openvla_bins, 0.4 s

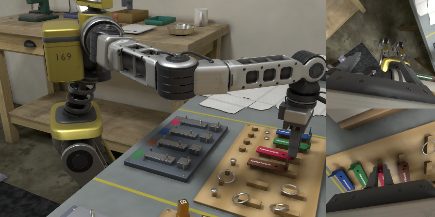R 316 100 849, 1 92 39, -51 34 -79, 14. L -138 -395 1340, 0 92 39, 26 37 -89, 110. Base. Camera 457, 0 -92 -39

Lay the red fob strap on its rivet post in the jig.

123 101 121 128 128 128 20 128 128 128 128 128 128 255 128 128 128
